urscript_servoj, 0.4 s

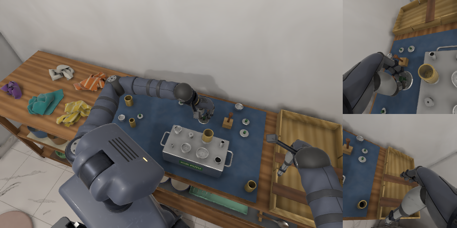R joints -14 127 26 113 101 -53 43, 509 -309 360, 0 0 -100, 100 0 0, 96, tips 15 -12 123, 21 106 124, 4 106 125, -13 107 122, -28 104 102. L joints 87 35 -77 107 67 -74 41, 546 52 245, 0 0 -100, -85 52 0, 5, tips 16 -36 124, 24 -56 125, 6 -56 125, -10 -42 56, -22 -42 50. Torso joints 706. Base. Camera 33 -200 1029, 44 39 -81, 65 -76 -1
servoj([-0.2500, 2.2215, 0.4506, 1.9712, 1.7703, -0.9333, 0.7584]) # right
rq_move(0) # right
set_thumb([0.015, -0.012, 0.123]) # right
set_index([0.021, 0.106, 0.124]) # right
set_middle([0.004, 0.106, 0.125]) # right
set_ring([-0.013, 0.107, 0.122]) # right
set_little([-0.028, 0.104, 0.102]) # right
servoj([1.5194, 0.6175, -1.3374, 1.8735, 1.1709, -1.2863, 0.7232]) # left
rq_move(242) # left
set_thumb([0.016, -0.036, 0.124]) # left
set_index([0.024, -0.056, 0.125]) # left
set_middle([0.006, -0.056, 0.125]) # left
set_ring([-0.010, -0.042, 0.056]) # left
set_little([-0.022, -0.042, 0.050]) # left
set_torso([0.706])
set_base([0.000, 0.000, 0.0000])

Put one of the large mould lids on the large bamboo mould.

servoj([-0.2519, 2.2219, 0.4496, 1.9737, 1.7671, -0.9304, 0.7623]) # right
servoj([1.5140, 0.5058, -1.3763, 1.8917, 1.1124, -1.3020, 0.8357]) # left
rq_move(255) # left
set_thumb([0.016, -0.046, 0.121]) # left
set_index([0.023, -0.053, 0.124]) # left
set_middle([0.005, -0.051, 0.123]) # left
set_ring([-0.011, -0.042, 0.056]) # left
set_little([-0.021, -0.041, 0.051]) # left
set_torso([0.707])
set_base([0.000, 0.000, -0.0001])
